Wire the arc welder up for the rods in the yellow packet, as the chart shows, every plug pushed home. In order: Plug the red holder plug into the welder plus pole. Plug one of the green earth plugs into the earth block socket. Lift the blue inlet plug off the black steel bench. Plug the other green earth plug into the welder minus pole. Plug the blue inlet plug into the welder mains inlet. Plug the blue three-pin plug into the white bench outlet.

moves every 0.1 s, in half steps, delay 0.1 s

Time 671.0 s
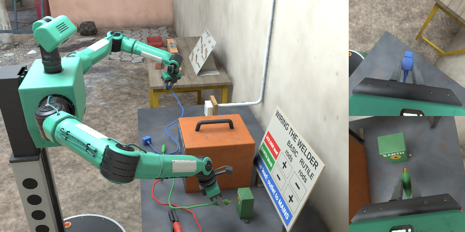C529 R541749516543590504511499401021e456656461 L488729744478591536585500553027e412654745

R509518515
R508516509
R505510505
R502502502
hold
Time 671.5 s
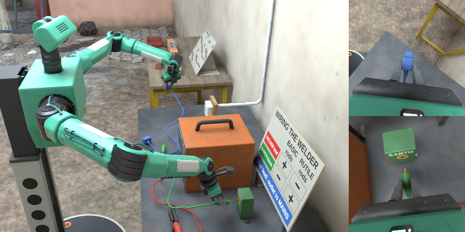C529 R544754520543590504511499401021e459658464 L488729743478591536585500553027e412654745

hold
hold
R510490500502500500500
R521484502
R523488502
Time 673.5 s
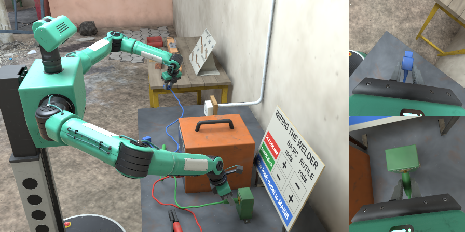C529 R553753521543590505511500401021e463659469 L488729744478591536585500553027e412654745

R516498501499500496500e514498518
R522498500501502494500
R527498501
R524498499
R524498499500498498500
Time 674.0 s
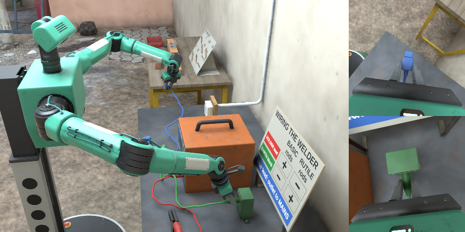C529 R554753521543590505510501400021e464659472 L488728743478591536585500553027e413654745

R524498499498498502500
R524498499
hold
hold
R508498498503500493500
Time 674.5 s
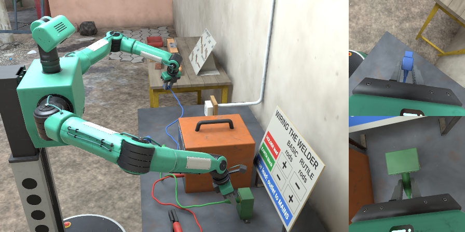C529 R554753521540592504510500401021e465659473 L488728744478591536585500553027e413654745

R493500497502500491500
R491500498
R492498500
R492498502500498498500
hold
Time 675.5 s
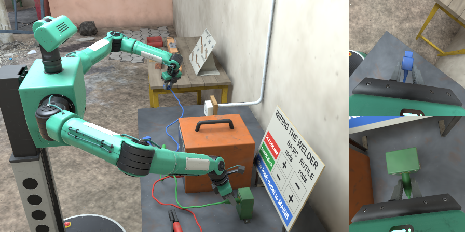C529 R554753521543590505510500401042e464659471 L488728744478591536585500553027e412653745

hold
R498496500
R494488499
R487478498
R479460498
R471440497
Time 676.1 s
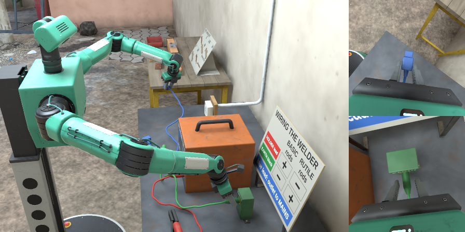C529 R553750521543590505510500401043e462656468 L488729744478591536585500553027e412653745

R463422497
R453418501500498500509e468460470
R438438514500494500500
R422466529500490500500
R408490540500488502500
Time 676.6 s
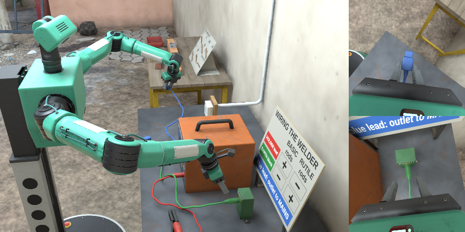C529 R539732523544590506513500401052e452648458 L488729744478591536585500553027e412653745

R403502545500486502500
R397508548500484500500e483498487
R398508550500484500500
R397508548500484502500
R397510548500484502500
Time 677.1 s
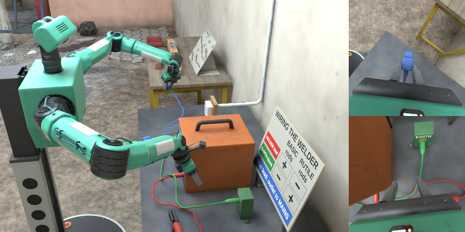C529 R513733535542590512527500404052e446649454 L488729744478591536585500553027e412654745

R404510553500484502500
R414510562500482502500
R440512579500478502500e548498539
R465514594500476500500e572496565
R479516604500474500500
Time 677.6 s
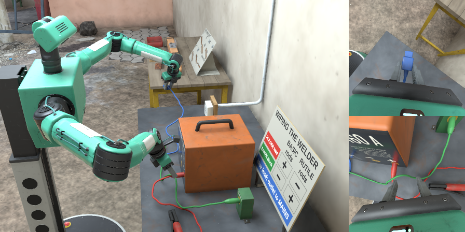C529 R491737556539590520546500411052e455650461 L488728743478591536585500553027e413653745

R485516611500470502500
R486514609500470502500
R487514611502470500500e563508596
R488514608502470500500e556506599
R487514609500470500500e550506602
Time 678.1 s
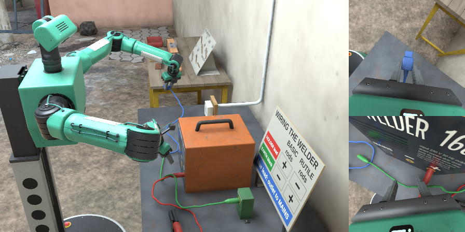C529 R488741584532590528567500426052e474652487 L488729744478591536585500553027e412653745

R487514609500472500500e544510599
R487514611502470500500e536514603
R488514606502470500500e529508596
R488516604502472500500
R490514604500472500500
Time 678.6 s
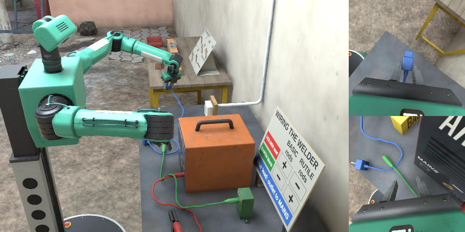C529 R484746615522591536585500447052e483655516 L488729744478591536585500553027e412653745

R489512600500474500500
R491508577502480500500
R492506553502484500500
R496502523
hold
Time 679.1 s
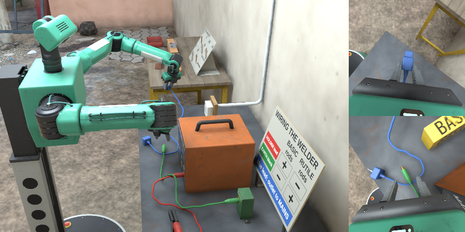C529 R482749637514591540594501465052e484657533 L488729744478591536585500553027e412653745

hold
hold
R498498498
hold
hold
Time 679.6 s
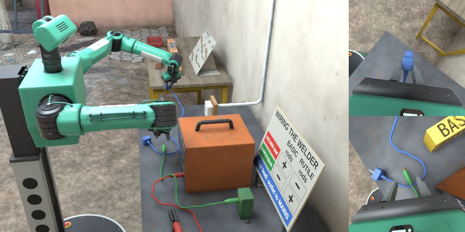C529 R482749637514591540594501465052e484657533 L488729744478591536585500553027e412653745

R497498496
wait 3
R501512504
R504528511
R506546519500502498500
R506558521
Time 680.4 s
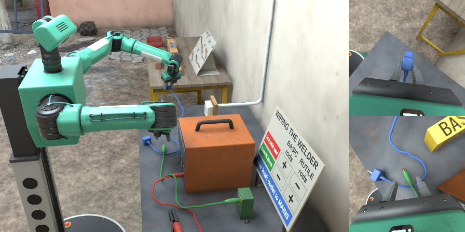C529 R483755639515591539593500464052e484662536 L488729744478591536585500553027e412653745

R503560514
R501552504
R497540496
R497530496
R498520498
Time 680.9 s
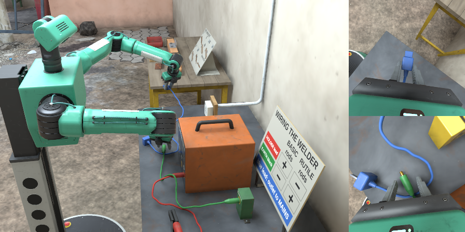C529 R484768641515591539593500464052e483672540 L488729744478591536585500553027e412653745

R498512498
hold
hold
hold
R498504498500500500460
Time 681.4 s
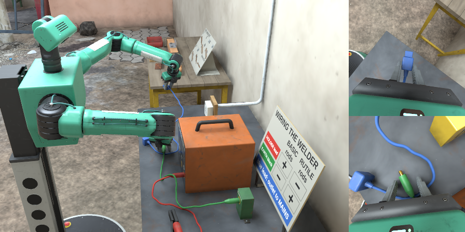C529 R484770641516591540593499464052e483673540 L488729744478591536585500553027e413653745

R498504498500500500460
R500504498500502500460
hold
R502504498500500500500
hold
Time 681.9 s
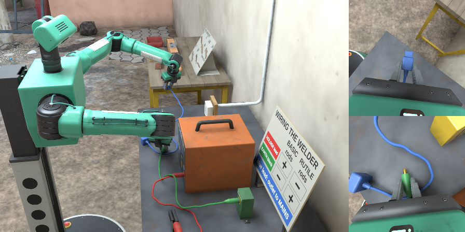C529 R483770642516591539593500464021e483673540 L488729744478591536585500553027e413653745

R502500498
R502490498
R501470496
R499448496
R497430496
R497418496500502500500e503438493 Le506500497
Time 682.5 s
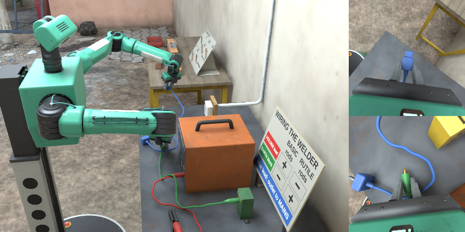C529 R484762641516590540593499464021e484666538 L489729744478591536585500553027e412653745

R498428490500508500500
R499452482500518500500
R501476471500526500500
R501492465500530500500
R499500464500534500500
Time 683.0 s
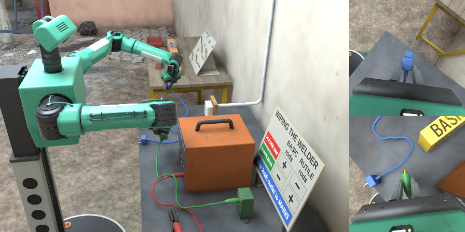C529 R484749637522590537587499450021e484658533 L488729744478591536585500553027e413653745

R499502462500536500500
R499502462500534500500
R499500462500534500500
R499500462500534500500
R499502462498534500500
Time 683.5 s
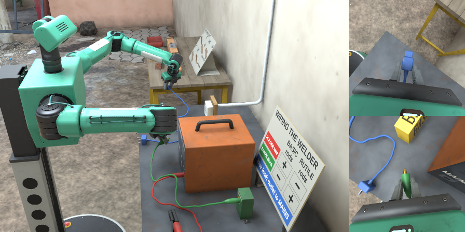C529 R484749626532590528565500424021e484661528 L488729744478591536585500553027e412653745

R499502462498536500500
R497502462500536500500
R497502462500534500500
R498502460500534500500
R499500462500534500500
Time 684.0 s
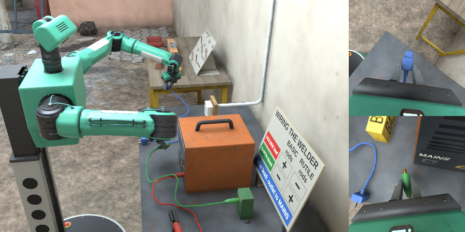C529 R484750616539591515537500407021e484665525 L488729744478591536585500553027e413653745

R497500462500534500500
R497502466500530500500
R497502476500520500500
R497500484500512500500
hold
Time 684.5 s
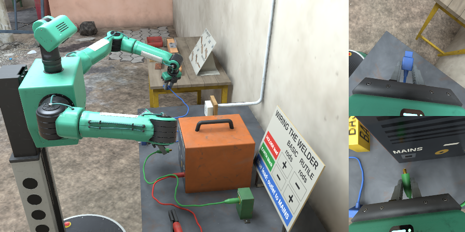C529 R484751608542591505512500401021e483667522 L488729744478591536585500553027e413653745

R498498498500502500500
hold
R498498498
hold
R498498490
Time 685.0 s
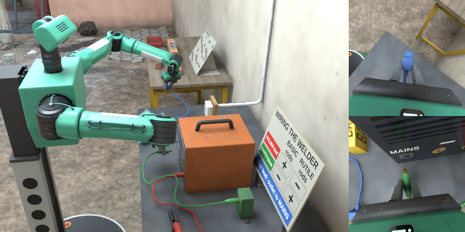C529 R484751608542591505511500401021e483667522 L488729744478591536585500553027e413653745

R497498476
R500500457500502500500
R500500439
R500500427
R502500426500502498500e486486440
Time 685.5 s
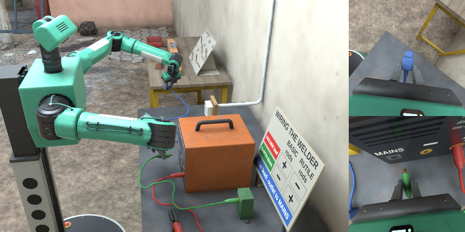C529 R485752595542591504510500400021e482666510 L488729744478591536585500553027e413653745

R506504438
R511504453
R514504467
R512504479
R508502488
